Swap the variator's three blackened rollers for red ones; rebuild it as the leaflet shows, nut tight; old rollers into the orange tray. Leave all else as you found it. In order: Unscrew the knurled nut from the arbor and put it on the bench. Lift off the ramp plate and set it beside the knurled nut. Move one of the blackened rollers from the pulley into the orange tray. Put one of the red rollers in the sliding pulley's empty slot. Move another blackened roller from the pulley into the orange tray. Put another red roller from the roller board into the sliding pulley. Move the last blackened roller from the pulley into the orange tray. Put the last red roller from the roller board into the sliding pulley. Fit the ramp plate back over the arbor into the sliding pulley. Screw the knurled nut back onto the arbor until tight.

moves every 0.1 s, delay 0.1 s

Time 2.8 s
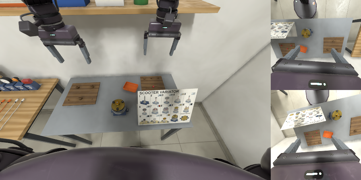C552 R527558349500600500400500506110e561490279 L436558335500600500400500506110e407490265

B504499533
B505498542
L499500499 B506497551
B507497559
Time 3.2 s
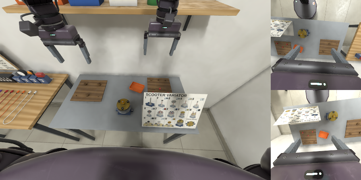C552 R527558350500600500400500506110e562490278 L436558335500600500400500506110e407490266

B508497566
B509497570
B509497574
B509497577
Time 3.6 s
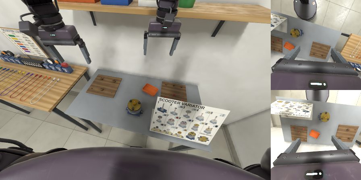C552 R527558349500600500400500506110e563490277 L436558335500600500400500506110e407490267

B509497578
B509496576
B509496573
B509497569
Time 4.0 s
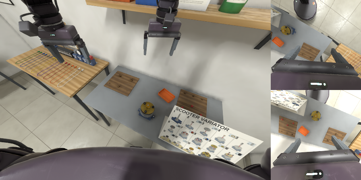C552 R527558349500600500400500506110e562490279 L436558334500600500400500506110e407490264

B508498564
B507497557
B506497549
B505498540
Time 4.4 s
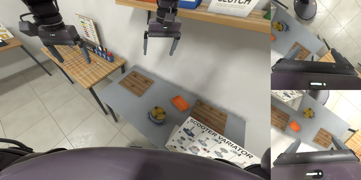C552 R527558349500600500400500506110e563490277 L436558334500600500400500506110e408490266

B503499530
B502499520
B501500509
hold
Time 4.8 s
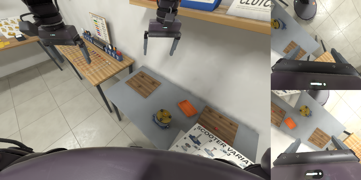C552 R527558349500600500400500506110e562490279 L436558334500600500400500506110e407490265

hold
hold
hold
hold
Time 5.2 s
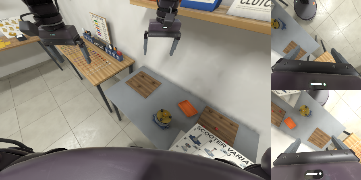C552 R527558349500600500400500506110e561490279 L436558335500600500400500506110e407490264

R505509493
R510519487500500500460
R515531481500500500460
R517541478500501500460
